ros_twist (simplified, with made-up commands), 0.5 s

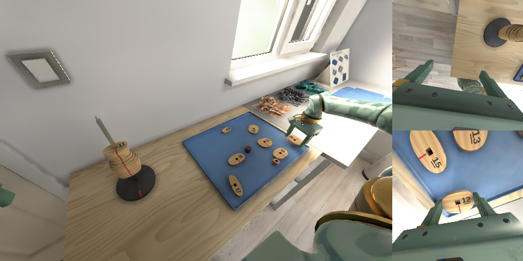R 365 -694 44, 0 0 -100, 99 -16 0, 71. L 414 255 298, 0 0 -100, 0 -100 0, 110. Base. Head -28 42. Camera 194 -40 519, 66 -35 -67, -47 -88 0

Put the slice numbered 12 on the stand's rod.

right_twist: {linear: {x: 0.014, y: 0.193, z: 0.169}, angular: {x: 0.00, y: 0.00, z: -0.30}}
right_gripper: {position: 0.070}
left_twist: {linear: {x: 0.000, y: 0.000, z: 0.000}, angular: {x: 0.00, y: 0.00, z: 0.00}}
left_gripper: {position: 0.110}
cmd_vel: {linear: {x: 0.000, y: 0.000}, angular: {z: 0.000}}
head: {pan: 0.00, tilt: 0.00}
